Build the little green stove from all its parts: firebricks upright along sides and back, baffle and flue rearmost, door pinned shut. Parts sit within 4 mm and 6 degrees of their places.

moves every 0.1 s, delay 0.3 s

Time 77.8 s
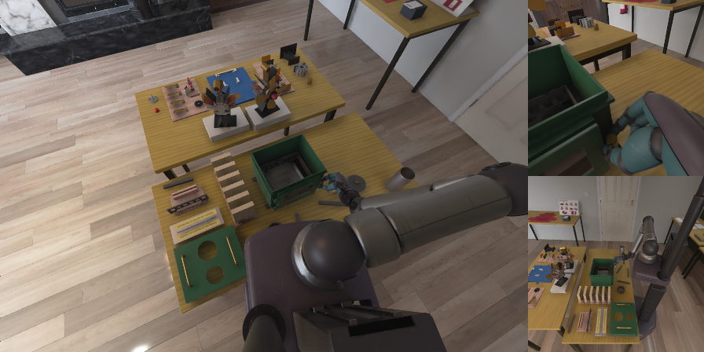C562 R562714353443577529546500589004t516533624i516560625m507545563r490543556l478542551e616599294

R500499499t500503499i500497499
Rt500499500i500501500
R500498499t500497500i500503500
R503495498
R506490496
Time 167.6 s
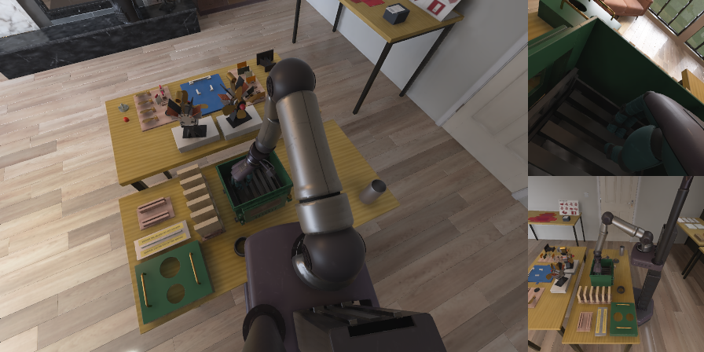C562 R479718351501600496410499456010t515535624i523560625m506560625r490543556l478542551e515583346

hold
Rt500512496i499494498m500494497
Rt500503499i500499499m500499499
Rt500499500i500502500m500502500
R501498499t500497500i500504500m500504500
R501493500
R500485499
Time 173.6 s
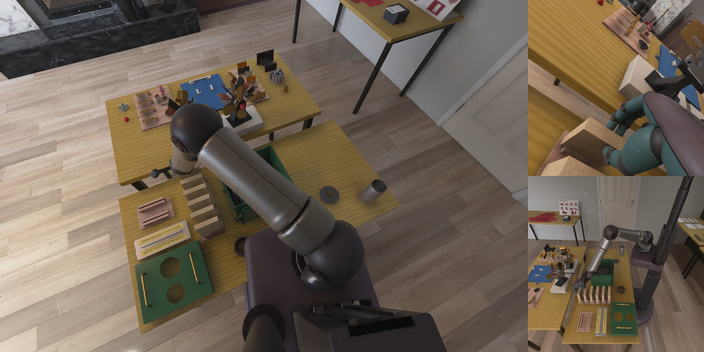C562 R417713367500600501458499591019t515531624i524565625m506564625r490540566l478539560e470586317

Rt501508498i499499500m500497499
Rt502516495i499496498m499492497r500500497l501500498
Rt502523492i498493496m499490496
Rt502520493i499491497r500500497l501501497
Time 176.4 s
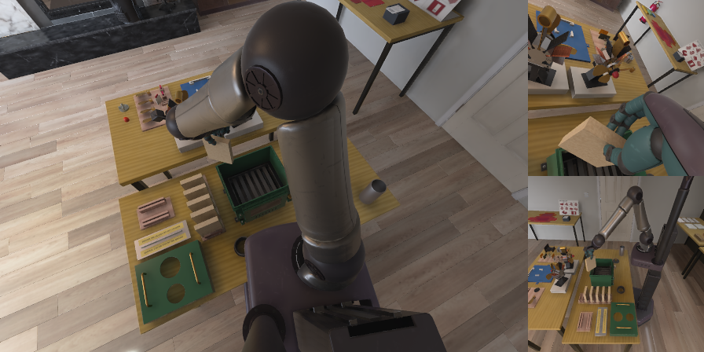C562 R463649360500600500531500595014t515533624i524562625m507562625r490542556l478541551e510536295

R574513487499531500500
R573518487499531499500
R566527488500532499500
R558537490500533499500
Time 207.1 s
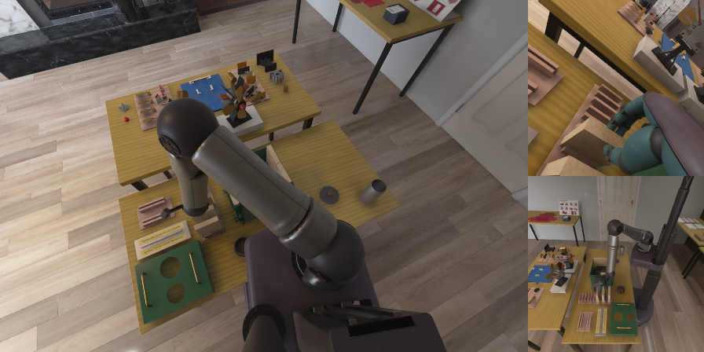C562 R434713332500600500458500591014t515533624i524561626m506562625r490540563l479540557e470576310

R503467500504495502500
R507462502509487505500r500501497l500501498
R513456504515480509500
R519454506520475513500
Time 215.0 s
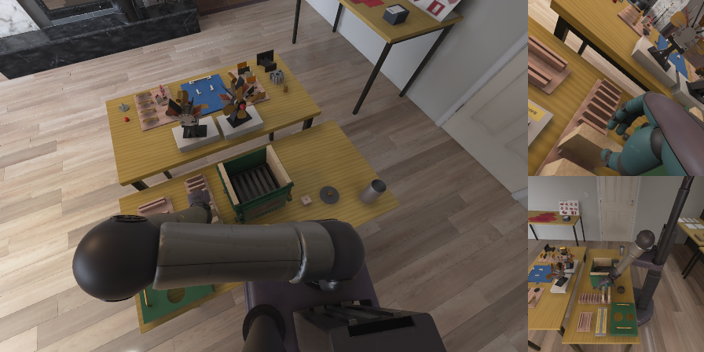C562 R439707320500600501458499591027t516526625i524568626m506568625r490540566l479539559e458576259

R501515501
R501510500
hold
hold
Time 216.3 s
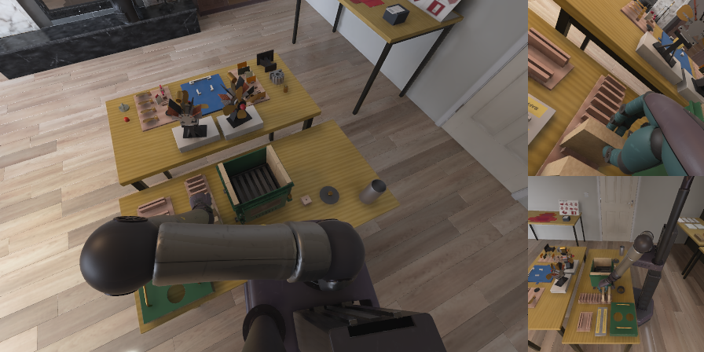C562 R440713320500600501458499591017t515531625i524562626m506563626r490540566l479539559e455582260

Rt502520494i498491497m500495497r500500497l500500497
Rt502523492i498488496m499491496
Rr500500497
R501495500r500500497l501501498
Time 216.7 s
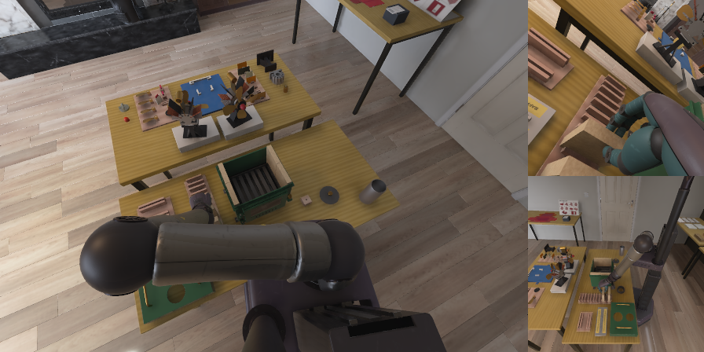C562 R440713320500600501457499591015t515531625i524561626m506562626r490540565l479539559e455582260

R501488500l501501498
R501481500i498487496m500491496r500500497l501501498
R501475500l500500498
R501465500r500501497l500500498
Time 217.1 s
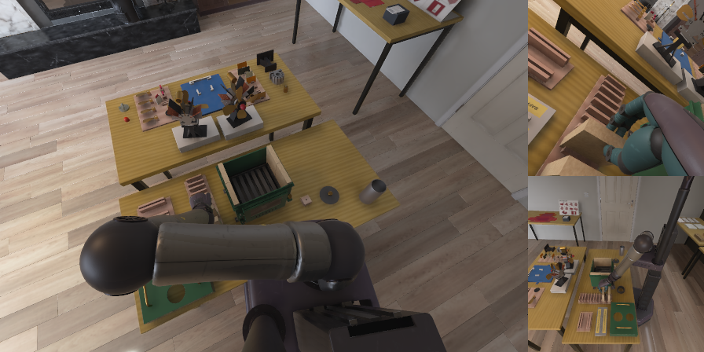C562 R440713320500600501458500591014t515532624i524561626m506562625r490540561l479540555e455582260

R501455500
R501442500r500501498l500501498
R503432501
R506426504
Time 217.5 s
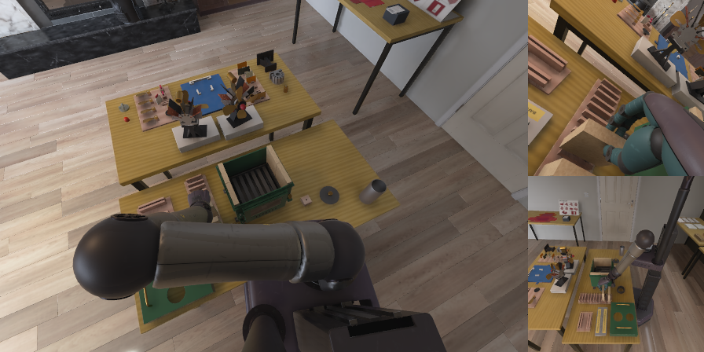C562 R440705320500600501458499591014t514532624i525560626m506562625r490541558l479540553e458576259

R510424507t503521493r499501499l500501499
R516425513
R522428518
R529433525
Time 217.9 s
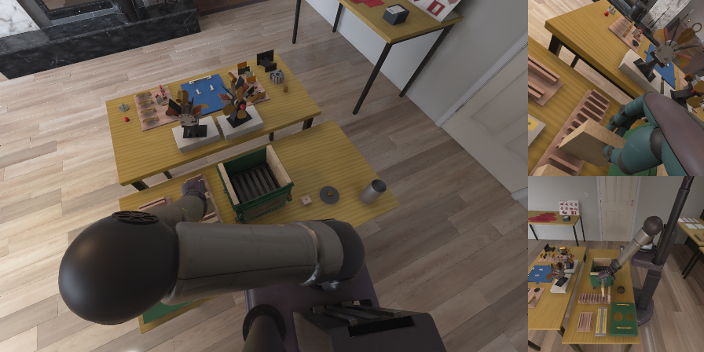C562 R440682321500600501457499591014t514532624i525560626m506562625r490541557l478541551e472556253

R536440532
R543448538
R548457544
R550468545
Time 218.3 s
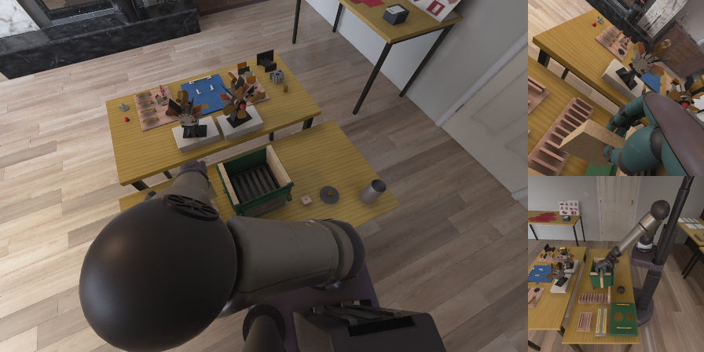C562 R446663327500600501457499590014t514532624i525560626m506562625r490542556l478542551e485545253

R550478545t504521493r500501500
R548486543
R543492539500500500500
R538497535
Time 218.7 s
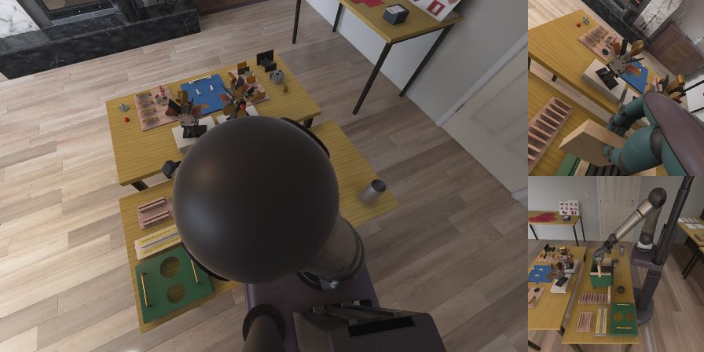C562 R460651340500600500457500590014t514532624i525560626m506562625r490542556l478542551e501535262

R535500531500500500500
R533503529
R532506528
R532509527
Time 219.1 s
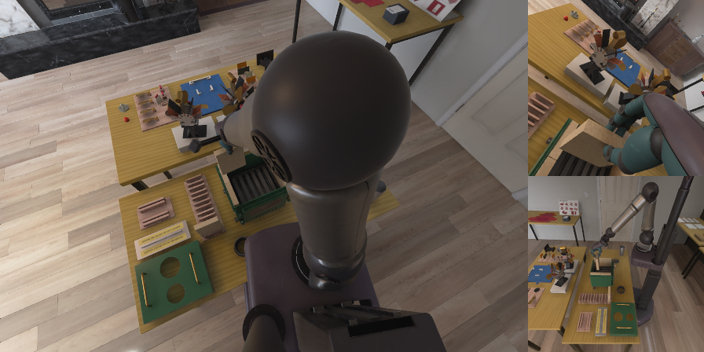C562 R473649352500600500457500590014t515532625i525560626m506562625r490543556l478542551e512531275

R531511526
R531518527
R532528527
R529541524
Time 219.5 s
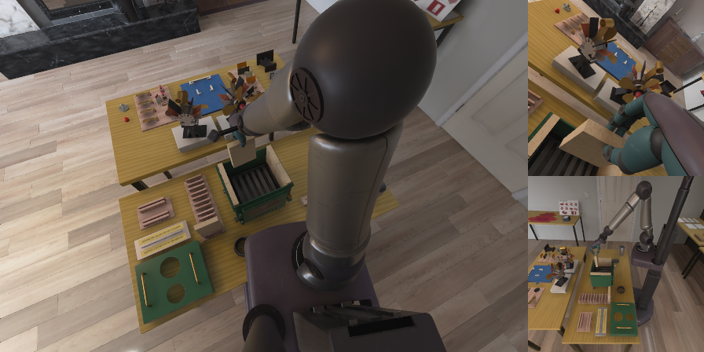C562 R483652362501600500457500590014t515532625i525560626m506562625r490543556l478542551e521531289

R521553517
R512556508
R505550502
R502536499e503524536
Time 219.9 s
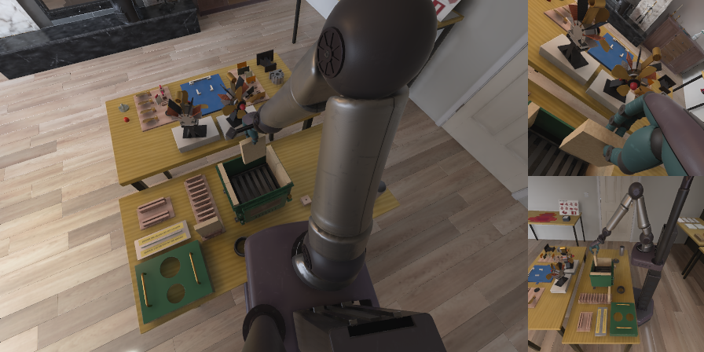C562 R491661369501600500457501590014t515532625i525560626m506562625r490543556l478542551e527534301

R501520498e503515521
Re503508510
hold
hold
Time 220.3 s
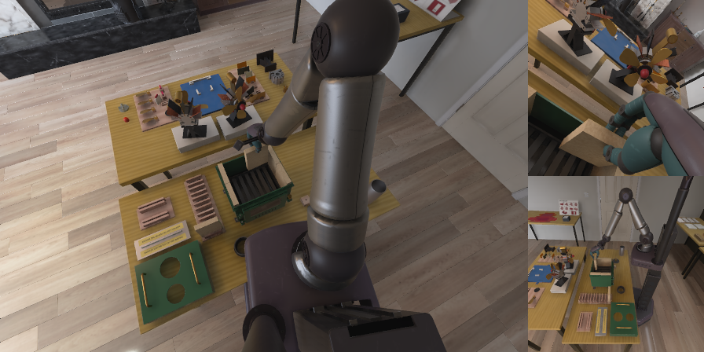C562 R492676371500600500457500590014t515532625i525560626m506562625r490543556l478542551e529543317

Rt505521493i497487495
hold
R502498501500501500500
R504498505500503501500
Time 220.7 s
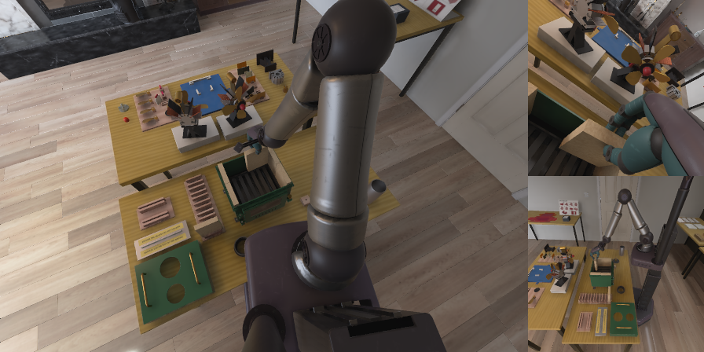C562 R492678371500600500457500590014t515532625i525560626m506562625r490543556l478542551e529545320

R505498509500504501500
R503501513500504501500
R501504514501503501500
R497508514
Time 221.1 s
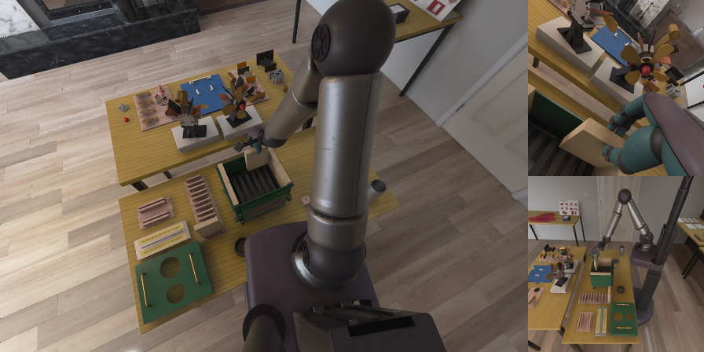C562 R493678371500600500459500591014t516532625i524560626m506561625r490543556l478542551e529545320

R497510511
R497512507
R499514502
R500515500
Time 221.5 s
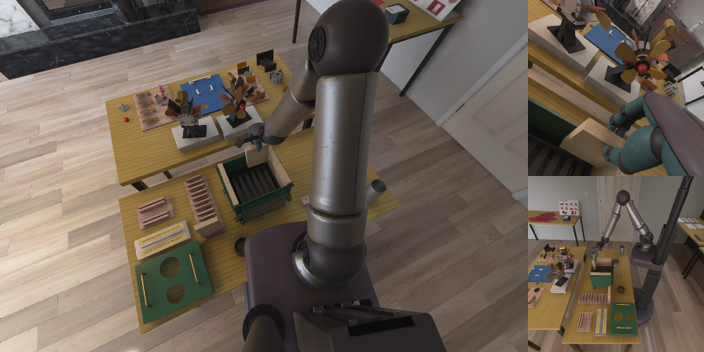C562 R493680376499600500462499592014t516532625i524560626m506561625r490543556l478542551e529547322

R501516499
R501517500
R501517499
R501517500500501500500
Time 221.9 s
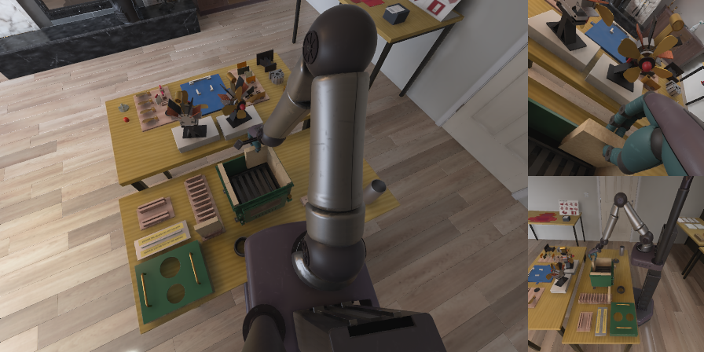C562 R492685377499600500462499592014t515532625i524560626m506561625r490543556l478542551e528551327

R501514499
R501509499t503522492
R500504499500500500500
hold
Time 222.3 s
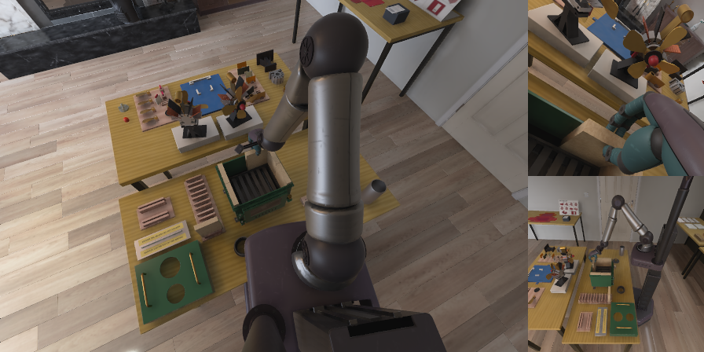C562 R492690377499600500462499592014t515532625i524560626m506561625r490543556l478542551e528556331

hold
R501498499t503517494i498491496m499493497
Rt501507498i499496499m500497499
R501491499t500499500i500501500m500501500
R501483499t500497500i500503500m500503500
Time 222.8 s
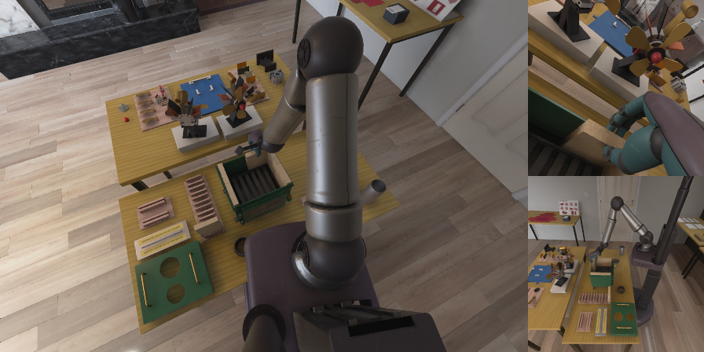C562 R492692377499600500462499593014t515532625i524560626m506561625r490543556l478542551e527558333

R499472498t500496500i500505500m500505500
R497465493t500495500i500508500m500507500r500499504l500499501
R488466481500499500500t501497500i500506500m500504500l501498505
R479470466i500503500r500497504l500498504
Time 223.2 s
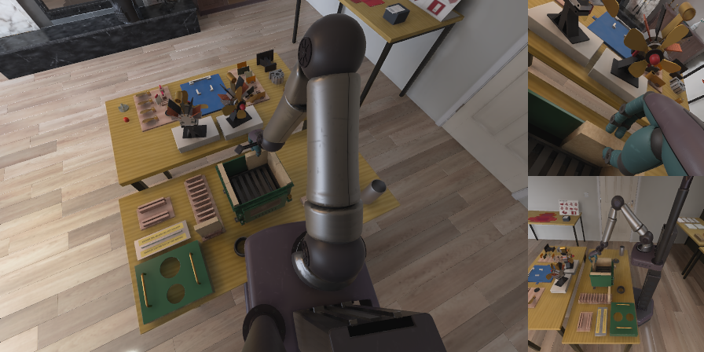C562 R492690377499600500462499593019t514529625i524562626m506563625r490543556l478542551e527556331

R469480453r500499505l501498506
R463489445500499500500i500499500r500499505
R460498441l501500504
R460503439500498500500r500500502
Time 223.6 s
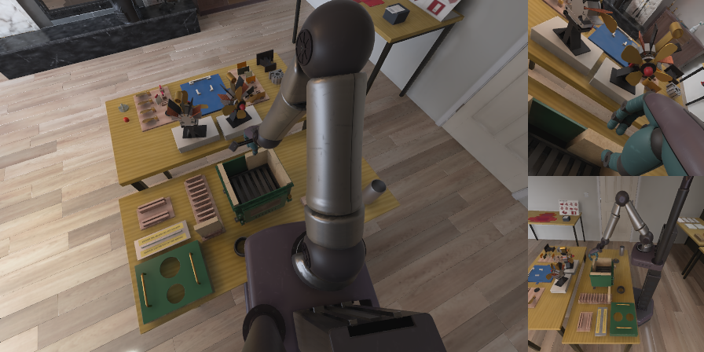C562 R488680371499600500461499592028t515525625i524569626m506568625r490540561l478540555e525548322

R460508439l500500501
R461511439r500500501
R461515440499499499500
R461518440
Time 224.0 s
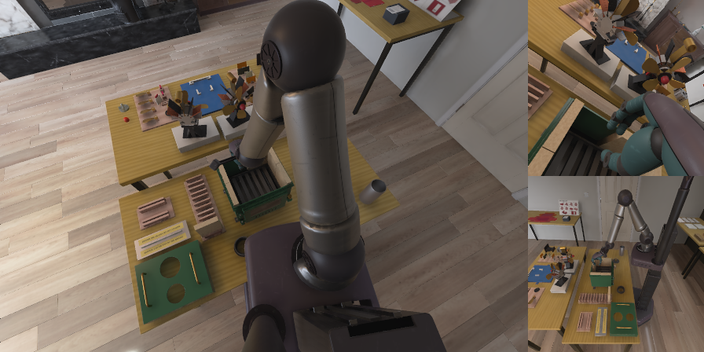C562 R475679354499600500460499592028t515525625i524568626m506568625r490540565l479539559e513544313

R462522441500499499500
R462525442500499500500
R463530444500498500500
R465534446
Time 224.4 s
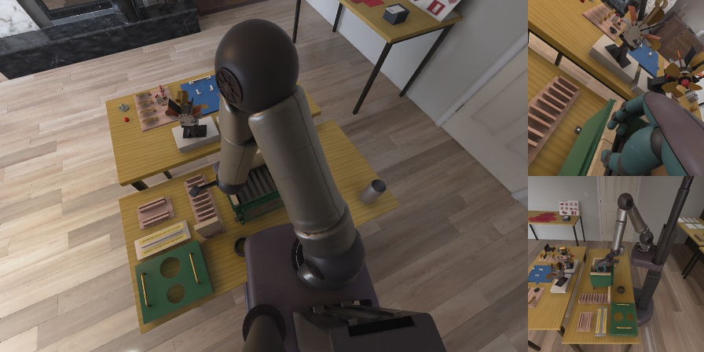C562 R463684335500600500459500591028t515525625i524568626m506568625r490540566l478539560e499546307

R469539451
R474543458500499500500
R481540470
R489534481
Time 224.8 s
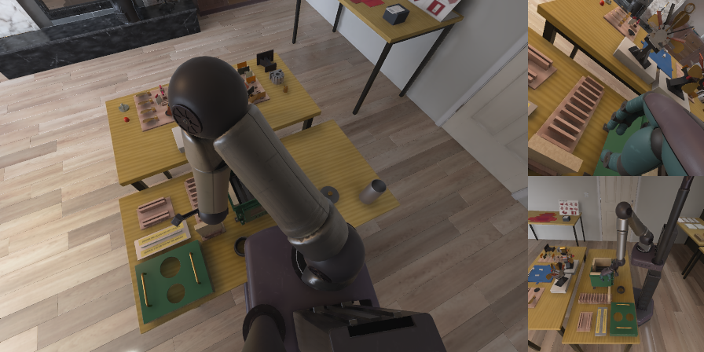C562 R451693318500600500458500591028t515525625i524568626m506568625r490540566l478539560e484554303

R495522490
hold
hold
hold
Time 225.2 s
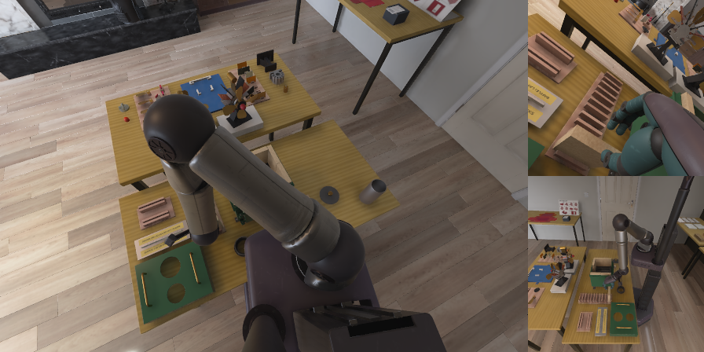C562 R446706309500600500457500590028t515525625i524568626m506568625r490540566l478539560e470569302

hold
R501506500
R500512500
R501517500501500500500
R501518499
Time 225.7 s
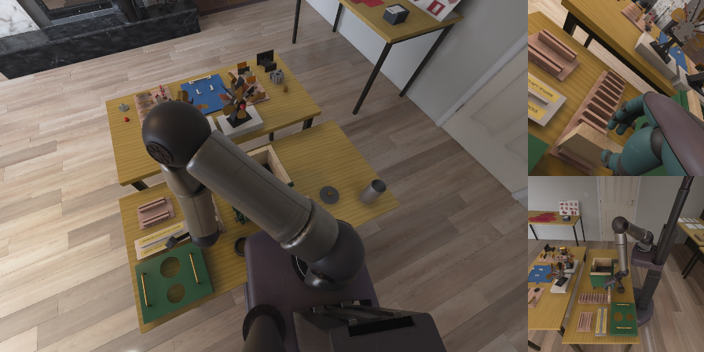C562 R445707308500600500457500590028t515525625i524568626m506568625r490540566l478539560e469570302

R501513499
hold
hold
hold
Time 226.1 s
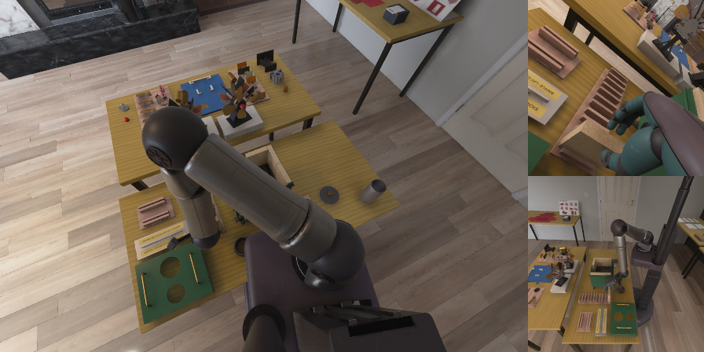C562 R445711308500600500457500590028t515525625i524568626m506568625r490540566l478539560e466574303

hold
Rt500506500i500493500m500495500
hold
Rt500506499i500493499m500495500
Rt500505500i500493499m500495500
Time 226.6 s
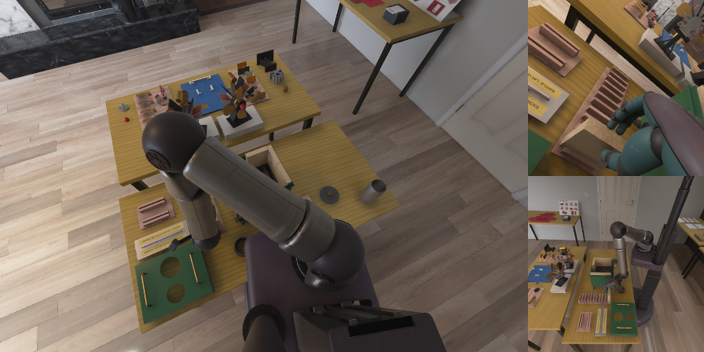C562 R445713308500600501457499590028t515525625i524568626m506568625r490540566l478539560e465576303

Rt500501500i500498499m500495500
Rm500498500
Rt501509497i499496498m500498498r500500499
Rt501517495i498492498m500495497r500500497l501500497
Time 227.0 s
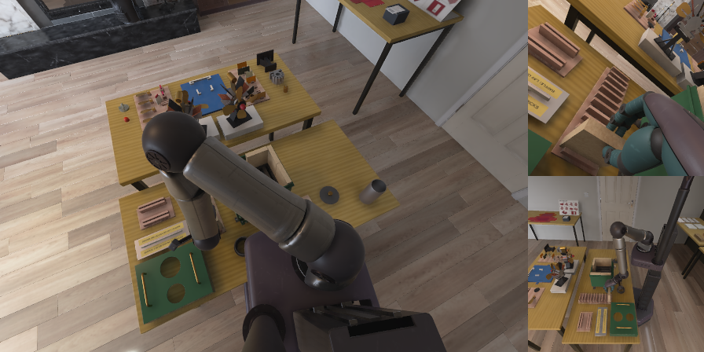C562 R445713308500600501457499590017t515530625i524561626m506562625r490540566l478539560e465576303

R501498499t502522492i498489497m499492496
R501492500t502520493m499491496r500500497
R501485499i498488496r500500497l501501497
R501477500
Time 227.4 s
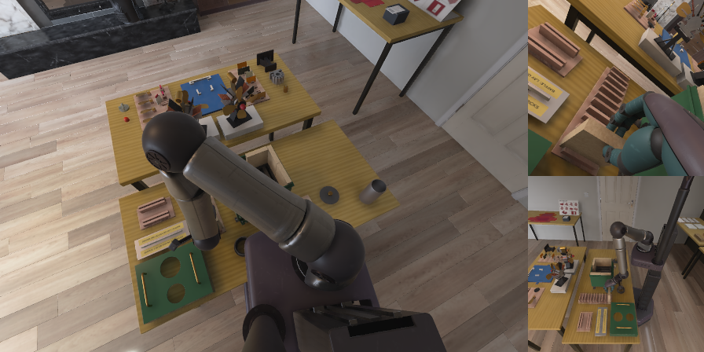C562 R445713308500600501457499590015t515531624i524561626m506561625r490540564l479539558e465576303

R501472499r500500497
R501461499r500501497l500500498
R501450499
R502438501r500501497l500500498
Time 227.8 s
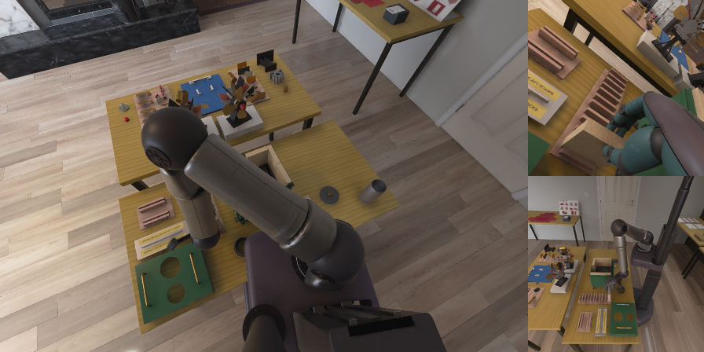C562 R445708308500600501457499590014t515532624i524560626m506561625r490540560l479540555e468571302

R503430503
R506426508
R509425513499499501500r500501499l500501499
R514428521
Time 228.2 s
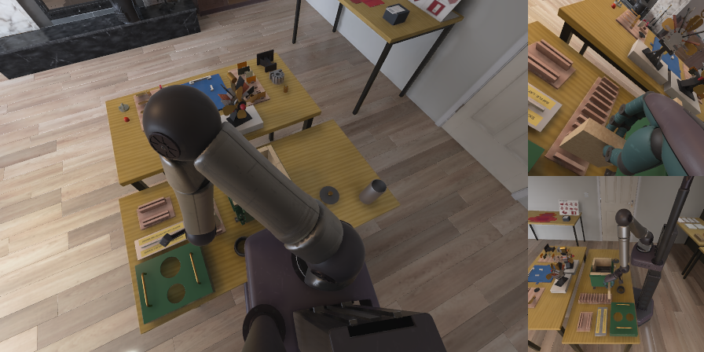C562 R445695308500600501457499590014t515532624i524560626m506561625r490541558l479540552e475560298

R519431530499498502500
R524438538499498503500r499502499l500501499
R528445546498497503500
R531455553498497503500
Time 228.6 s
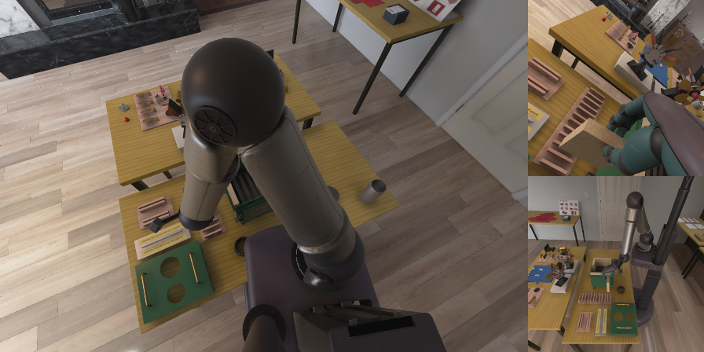C562 R448672313499600500457500590014t515532624i524560626m506561625r490542556l478541551e494541291

R534464558498497504500
R536475562499497504500
R537484563
R534494557
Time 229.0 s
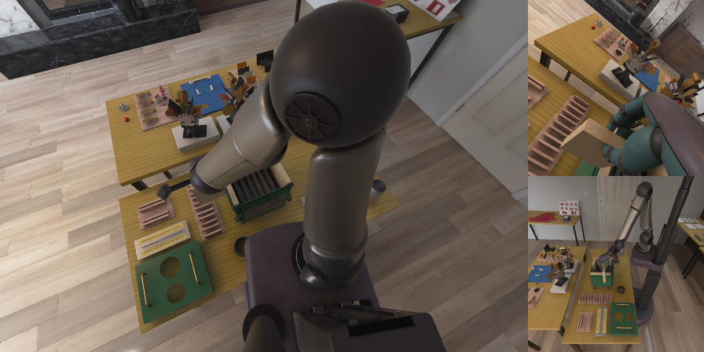C562 R455656327497600498454500589014t515532624i524560626m506561625r490543556l478542551e515531284

R530502548e503505522
R525506541e508507530
R524516537501501498500e512511542
R523528537503505495500e510517552
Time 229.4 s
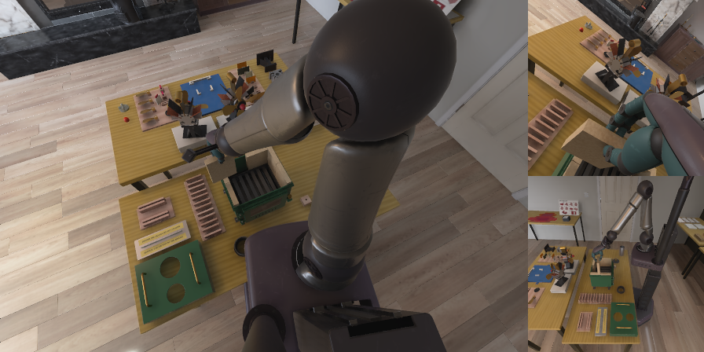C562 R465651346494600497452500588014t515532624i524560626m506561625r490543556l478542550e521530285

R519543530503506493500
R512554520503505495500
R505555509
R502547502
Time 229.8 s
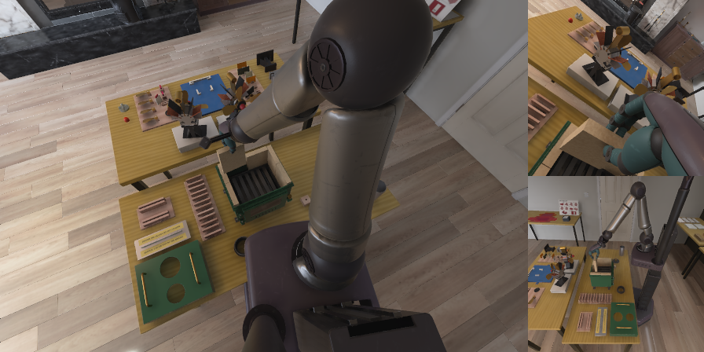C562 R473658359497600498454500589014t515532624i524560626m506561625r490543556l478542550e524533296

R500532499
R500517498
hold
R501501499
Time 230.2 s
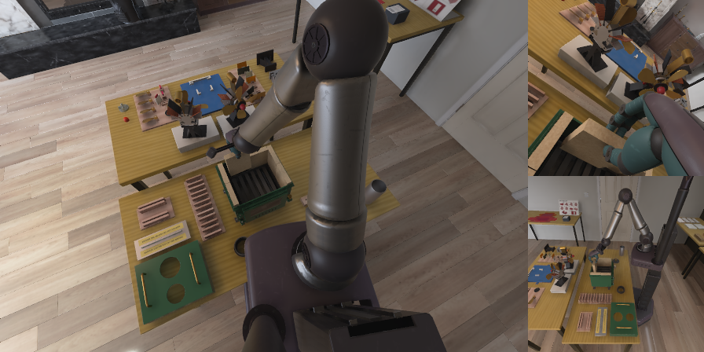C562 R475674362500600500457501590014t515532624i524560626m506561625r490543556l478542550e525543316

hold
hold
hold
hold
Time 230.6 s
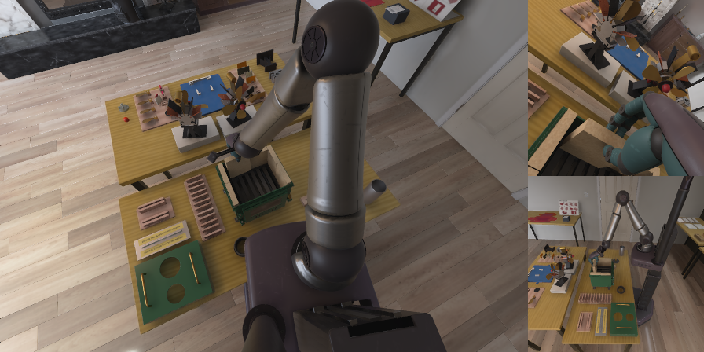C562 R474678362500600500457500590014t515532624i524560626m506561625r490543556l478542550e526547322

hold
R502499498
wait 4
R496498502500501501500
R491498505500503502500
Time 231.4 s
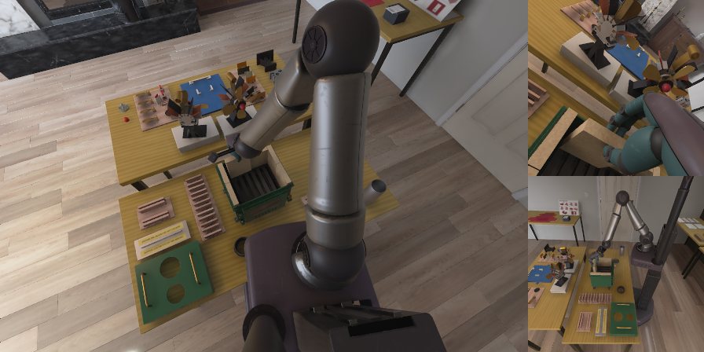C562 R474678362500600500457500590014t515532624i524560626m506561625r490543556l478542550e526548322

R489501509
R490504511501502502500
R494508510
R496510509
R498512506
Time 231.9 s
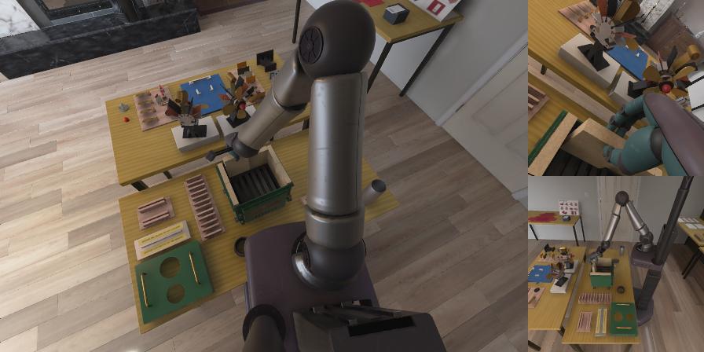C562 R472678364499600500459499591014t515532624i524560626m506561625r490543556l478542550e524549324

R499513503e502516516
R500514501
R501515499
R502515499
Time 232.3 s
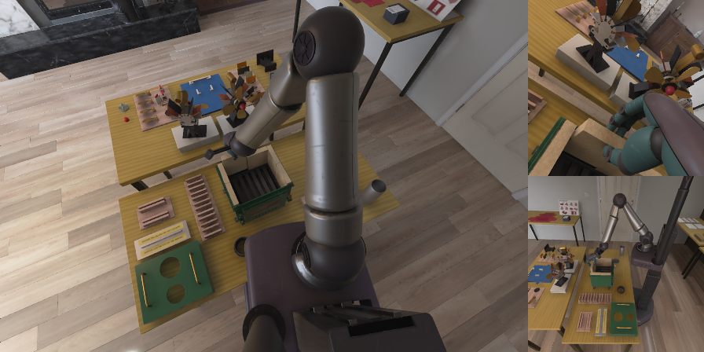C562 R470682367498600501460499591014t515532624i524560626m506561625r490543556l478542550e524553328

R501516499
R501515499
R501515499
R501510499500500500500
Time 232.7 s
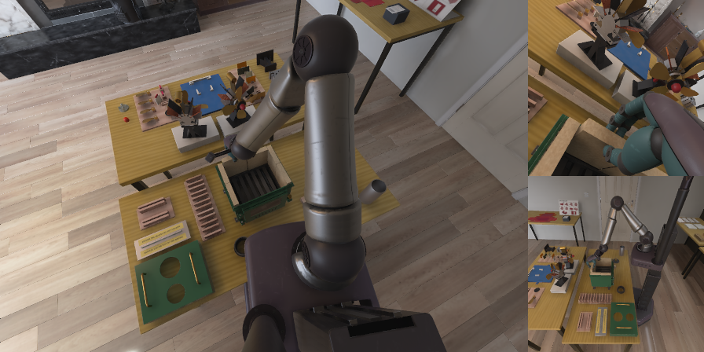C562 R470687367498600501460499591014t515532624i524560626m506561625r490543556l478542550e525557332

hold
hold
hold
R501499499t501515496i498491497m500494498
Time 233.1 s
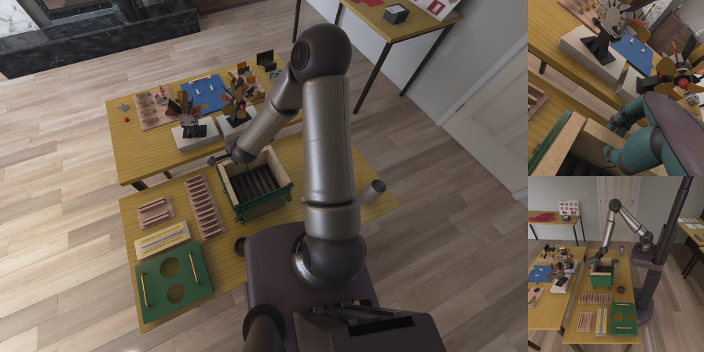C562 R470692367498600501460499592014t515532624i524560626m506561625r490543556l478542550e525562336

R501498499t500505499i499497499m500498499
R501491499t500499500i500501500m500501500
R501482499t500497500i500503500m500504500
R499472497t500496500i500505500m500505500
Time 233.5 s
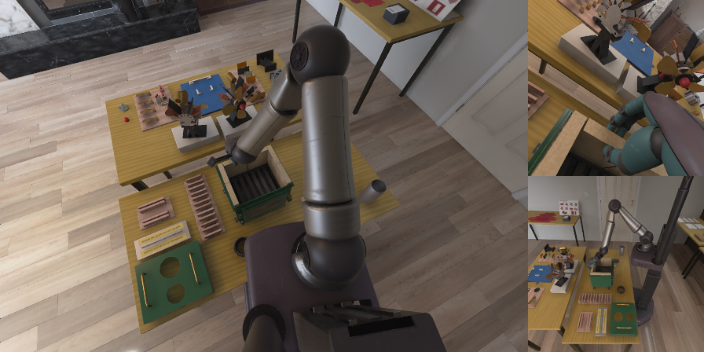C562 R470692367498600501460499592015t515531625i524560626m506561625r490543556l478542550e524562336

R495468493t501495499i500507499m500506500r500498504l500499504
R482473483t501497500i500505500m500503501l500499503
R469483472t500499500m500501500r500498507l501498505
R457496462500499499500r500500504l501499502
